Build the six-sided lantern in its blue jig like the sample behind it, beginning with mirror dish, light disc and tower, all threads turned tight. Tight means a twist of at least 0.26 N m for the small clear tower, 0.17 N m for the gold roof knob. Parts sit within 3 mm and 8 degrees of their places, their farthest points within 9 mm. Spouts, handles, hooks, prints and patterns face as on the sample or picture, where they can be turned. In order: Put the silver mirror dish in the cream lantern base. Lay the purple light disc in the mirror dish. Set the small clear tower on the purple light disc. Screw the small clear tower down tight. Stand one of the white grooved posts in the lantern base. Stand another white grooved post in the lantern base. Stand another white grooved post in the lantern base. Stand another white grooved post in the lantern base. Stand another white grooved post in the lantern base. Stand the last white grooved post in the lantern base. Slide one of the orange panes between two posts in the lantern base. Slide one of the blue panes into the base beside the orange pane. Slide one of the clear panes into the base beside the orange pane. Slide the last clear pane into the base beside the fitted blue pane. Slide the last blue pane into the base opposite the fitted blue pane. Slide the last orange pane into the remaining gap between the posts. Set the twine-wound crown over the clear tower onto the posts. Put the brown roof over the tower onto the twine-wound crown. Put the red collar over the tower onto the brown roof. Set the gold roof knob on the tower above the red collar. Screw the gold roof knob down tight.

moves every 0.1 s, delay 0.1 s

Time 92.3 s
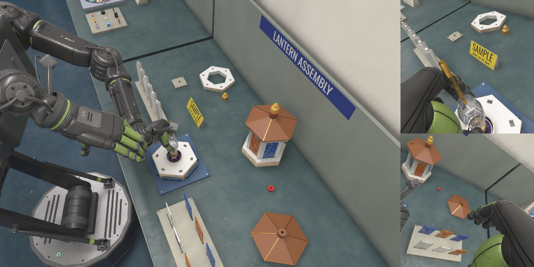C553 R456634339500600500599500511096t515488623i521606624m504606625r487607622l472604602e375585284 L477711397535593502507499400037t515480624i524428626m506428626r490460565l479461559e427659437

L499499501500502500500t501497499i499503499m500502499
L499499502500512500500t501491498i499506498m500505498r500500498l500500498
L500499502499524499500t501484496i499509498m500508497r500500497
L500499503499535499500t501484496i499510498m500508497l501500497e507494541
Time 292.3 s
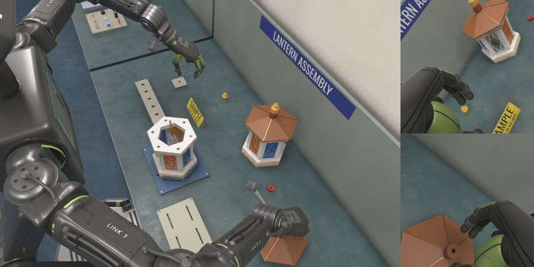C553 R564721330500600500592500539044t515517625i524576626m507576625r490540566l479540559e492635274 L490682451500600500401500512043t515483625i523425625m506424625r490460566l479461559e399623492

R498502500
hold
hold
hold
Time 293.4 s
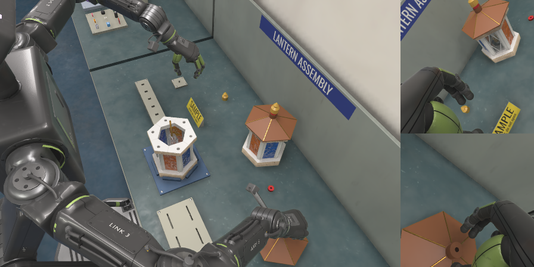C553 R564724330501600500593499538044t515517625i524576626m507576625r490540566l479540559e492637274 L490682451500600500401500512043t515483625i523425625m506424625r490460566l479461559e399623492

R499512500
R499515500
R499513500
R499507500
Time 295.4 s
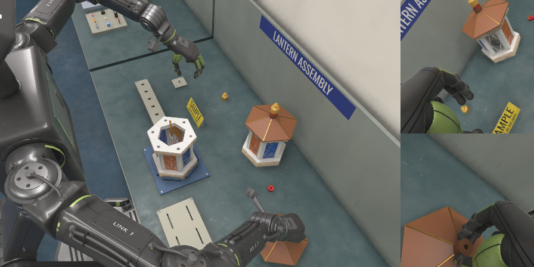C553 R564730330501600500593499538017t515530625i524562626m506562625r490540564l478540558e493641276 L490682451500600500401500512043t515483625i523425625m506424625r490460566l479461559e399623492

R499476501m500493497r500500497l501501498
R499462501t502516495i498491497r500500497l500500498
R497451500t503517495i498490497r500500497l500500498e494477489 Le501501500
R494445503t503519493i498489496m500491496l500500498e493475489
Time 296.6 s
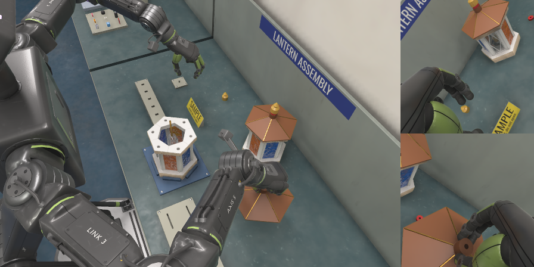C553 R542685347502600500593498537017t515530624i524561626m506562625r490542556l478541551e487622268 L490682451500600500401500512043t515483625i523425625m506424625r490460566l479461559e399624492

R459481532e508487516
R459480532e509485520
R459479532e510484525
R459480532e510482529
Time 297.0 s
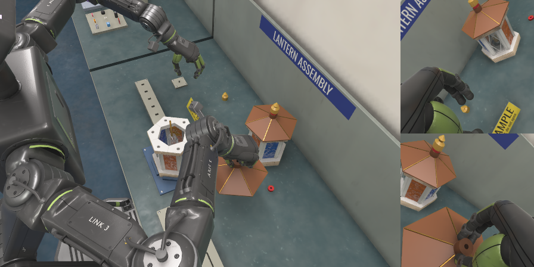C553 R525676361502600500592498538017t515530624i524561626m506562625r490543556l478541551e490616274 L490682451500600500401500512043t515483625i523425625m506424625r490460566l479461559e400624492

R458480532e509479533
R459480532
R459479532
R459480531
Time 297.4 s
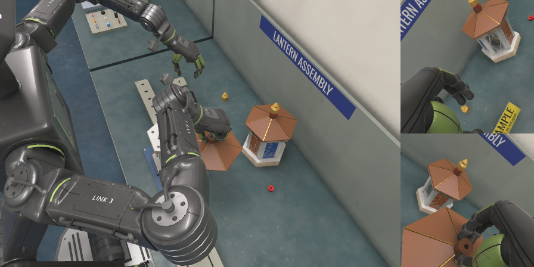C553 R507668376502600500592499538017t515530624i524561626m506562625r490543556l478541551e494608288 L490682451500600500401500512043t515483625i523425625m506424625r490460566l479461559e399624492

R459480531e500477544
R459481531500499500500t504521493e496476546
R459483531e493479546
R460494530e492486548
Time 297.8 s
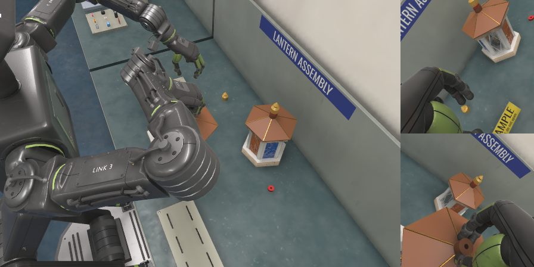C553 R489660390502600500592498539017t515530624i524561626m506562625r490543556l478541551e495598307 L490682452500600500401500512043t515483625i523425625m506424625r490460566l479461559e400623492

R465506527e493494547
R478516516
R492520505
R499513498
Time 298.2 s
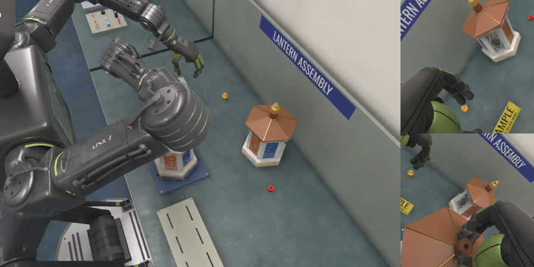C553 R477664400502600500592499539017t515530624i524561626m506562625r490543556l478541551e492594326 L490682452500600500401500512043t515483625i523425625m506424625r490460566l479461559e399623492

hold
hold
hold
R499507500501501500500
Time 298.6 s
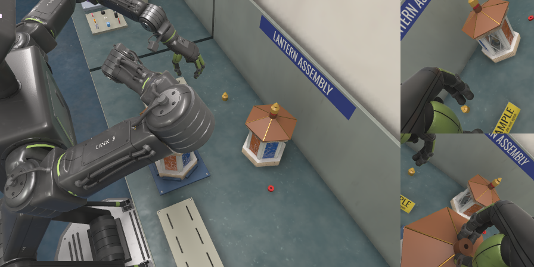C553 R477666400501600500592499539017t515530624i524561626m506562625r490543556l478541551e493596327 L490682451500600500401500512043t515483625i523425625m506424625r490460566l479461559e400623492

R501516499502502500500
R501522498502502500500
R501522498502502500500
R500521498e503510507
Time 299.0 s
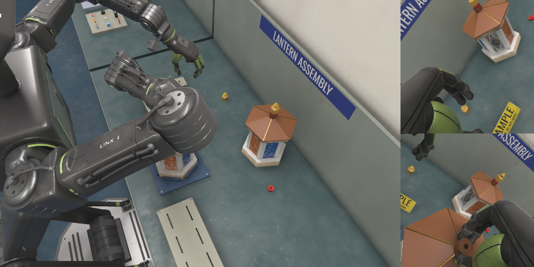C553 R477674400501600503593498537017t515530624i524561626m506562625r490543556l478541551e494600329 L490682452500600500401500512043t515483625i523425625m506424625r490460566l479461559e400624492

R499519499
R498518499
R499516499
R500513499
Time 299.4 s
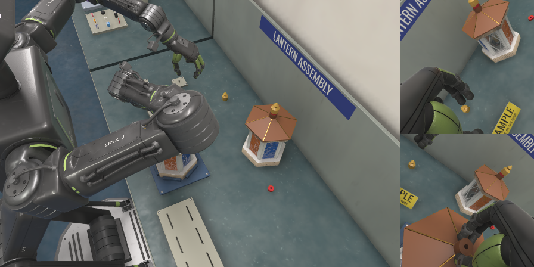C553 R477682400501600503593498536017t515530624i524561626m506562625r490543556l478541551e496604332 L490682452500600500401500512043t515483625i523425625m506424625r490460566l479461559e399624492

R500510499
R499508499
R499506499
R499503499
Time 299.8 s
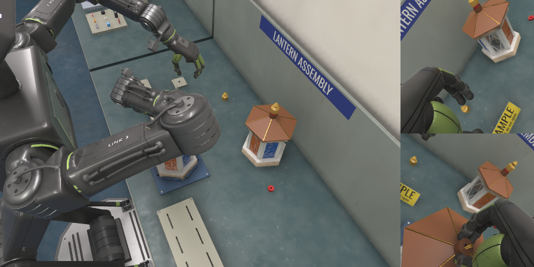C553 R477687400501600503593498536017t515530624i524561626m506562625r490543556l478541551e497608334 L490682452500600500401500512043t515483625i523425625m506424625r490460566l479461559e399624492

hold
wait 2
Rt502511497i499494498m500495498
Rt500499500i500499500m500499500
Rt500498500i500502500m500502500
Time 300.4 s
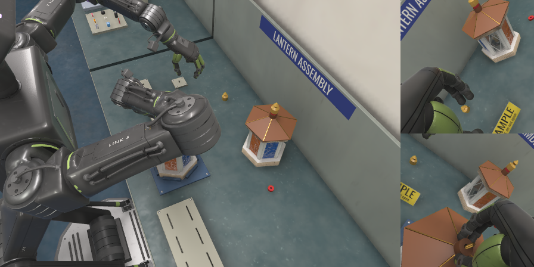C553 R477688400501600503593498536018t515529624i524561626m506563625r490543556l478541551e497609334 L490682452500600500401500512043t515483625i523425625m506424625r490460566l479461559e399624492

R499498499t500496500i500504500m500504500
R499491499t500492500i500512500m500510500r500499502l500499502
R500483499i500511499m500510500r500496503l501497503
R500479498t500496500i500506499m500505500r500499505l500498505e496486493
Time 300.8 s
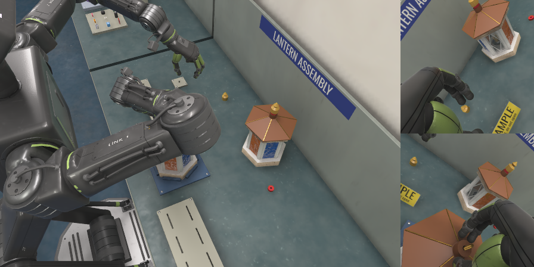C553 R477685400501600503593498536032t515523624i524570626m506570625r490542557l478541552e497608334 L490682452500600500401500512043t515483625i523425625m506424625r490460566l479461559e399624492

R499480498r500499504e496486494
R499487499t500501500l500500502
R500495499r500500502l501500502
Rr500500502
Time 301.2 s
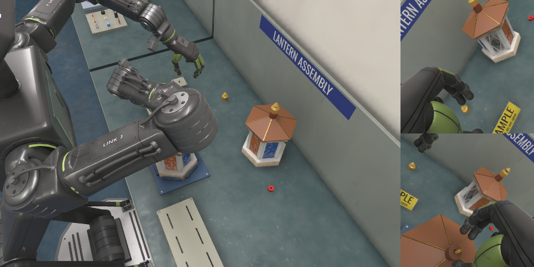C553 R477679400501600503593498536037t515521624i524573625m506573625r490540562l478539556e495603332 L490682452500600500401500512043t515483625i523425625m506424625r490460566l479461559e399623492

Rr500500502l501500502
Rr500500502l500500502
Rr500500502
R499499497r500500502
R500500497
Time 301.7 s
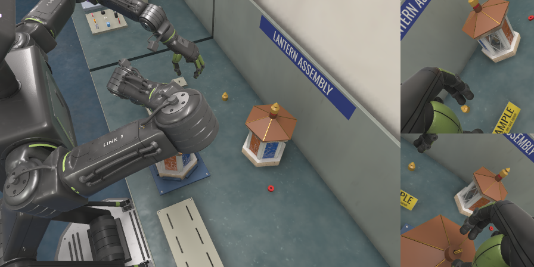C553 R477679400501600503593498536037t515521624i524573625m506573625r490541565l478539559e495603331 L490682452500600500401500512043t515483625i523425625m506424625r490460566l479461559e400624492

hold
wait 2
Rt500499500i499501501m500499500
Rt500492501i498509502m499491496
Rt500480502i496521502m499479480
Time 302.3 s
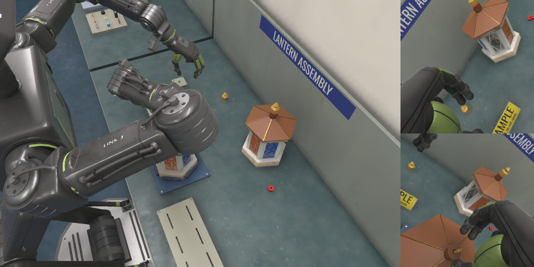C553 R477679400501600503593498536037t515521624i524573625m506573625r490541566l478539559e496603331 L490682452500600500401500512043t515483625i523425625m506424625r490460566l479461559e400624492

Rt501472500i494526499m499473461
Rt501476497i494522496m500482457
Rm500495475
Rt500493498i498504498m501500489
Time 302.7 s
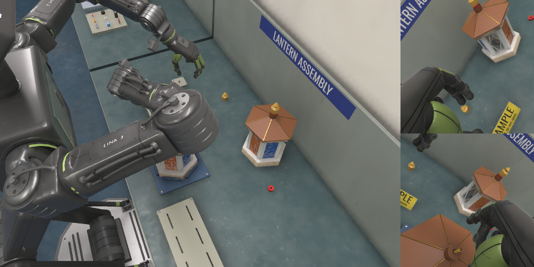C553 R477679400501600503593498536063t515494625i518601625m505544586r490541566l478539559e496603331 L490682452500600500401500512043t515483625i523425625m506424625r490460566l479461559e399624492

Rm501500496
hold
Ri499504499
hold
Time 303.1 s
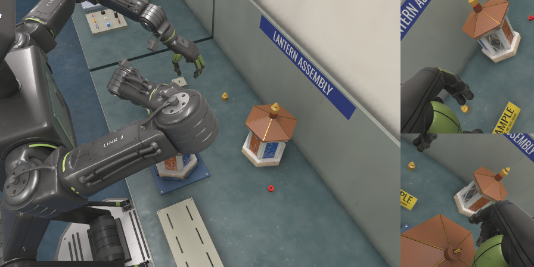C553 R477679400501600503593498536070t515488623i516601625m506544574r490541566l478539559e496603331 L490682452500600500401500512043t515483625i523425625m506424625r490460566l479461559e399624492

hold
R507498492t500511501i500494501
R516499484t500516500i500483499
R526507475t500516497i500484497
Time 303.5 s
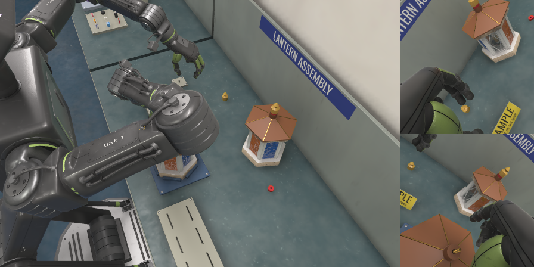C553 R479679399501600503593498536068t515490623i515603624m506544574r490541566l478539559e496603329 L490682452500600500401500512043t515483625i523425625m506424625r490460566l479461559e399624492

R534516470500500500500t500513491i500487489e509512458
R539521471t501513484i501488484e507516459
R542522475t500511487i501489488e504517464
R545522481t500512492i501490494
